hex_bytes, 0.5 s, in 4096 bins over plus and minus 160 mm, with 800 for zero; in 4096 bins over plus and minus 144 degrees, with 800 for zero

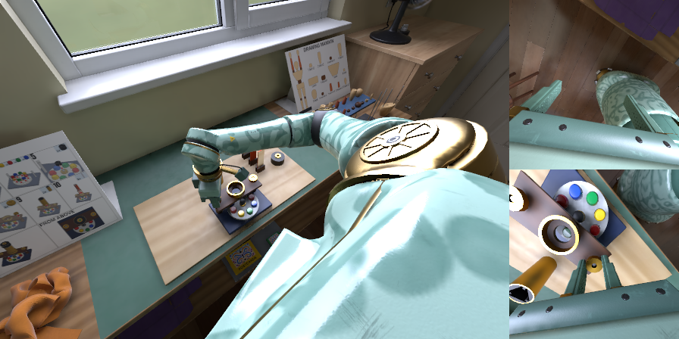R -112 508 321, -1 100 0, 6 0 -100, 27. L -308 655 -215, 0 100 0, 61 0 79, 110. Base. Head -52 49. Camera 1327, 0 76 65, 100 0 0

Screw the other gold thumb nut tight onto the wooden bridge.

8067FE7F88048008019EA800800800800800800000800800800800800
